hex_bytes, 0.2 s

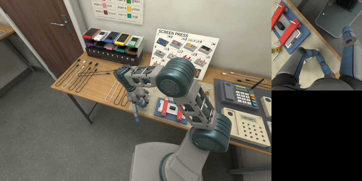R 45 651 373, 42 90 -15, -85 44 28, 0, tips 0 -9 156, 103 0 153, 0 11 157, -103 0 153. Base. Camera 690, 0 80 60, 100 0 0

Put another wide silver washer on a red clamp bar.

8106C173A76E7AA749FFF8008008007C280081E80080080081F800811800800800
